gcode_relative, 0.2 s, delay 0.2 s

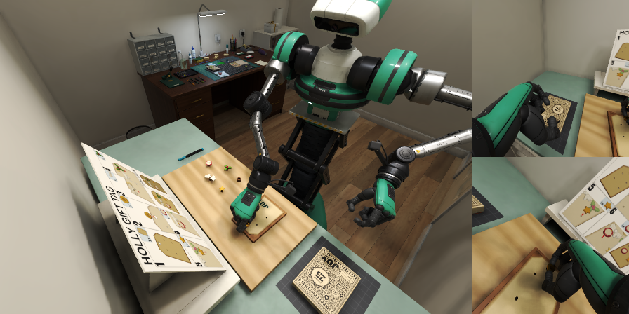R 643 53 890, 6 0 -100, 100 5 6, 5, tips 18 32 107, 18 60 108, 7 44 64, -10 42 57, -22 41 52. L 490 304 1020, 50 -42 -76, -79 -57 -20, 14, tips 17 -26 106, 17 -68 108, 7 -43 74, -10 -40 66, -21 -39 60. Base. Camera 953 272 1543, -56 -48 -67, -65 76 0

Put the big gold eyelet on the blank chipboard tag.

T1 G91 G1 X-0.5 Y-0.4 Z-1.8 A0.0 B0.0 C0.0 S0.0
T2 G91 G1 X0.0 Y0.0 Z0.0 A0.0 B0.0 C0.0 S14.4
